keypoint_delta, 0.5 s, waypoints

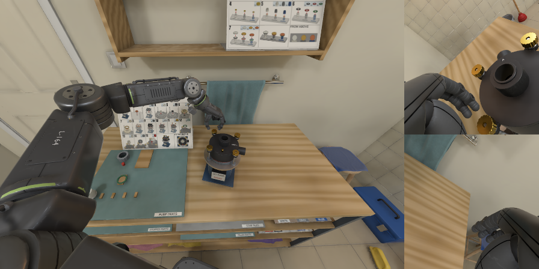R 478 233 146, 0 100 0, 31 0 95, 81, tips 13 -10 103, 18 89 104, 3 90 105, -11 90 102, -24 88 86. L 52 372 460, 0 100 1, -100 0 -7, 33, tips 13 -17 104, 20 -62 105, 5 -62 105, -8 -34 55, -18 -33 49. Base. Head 18 42. Camera 616, 0 67 74, 100 0 0

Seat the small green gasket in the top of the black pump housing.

R500500500500499500500499500 L500481500496499499505500499t500500500i500500501m500499500r500500500l501500501
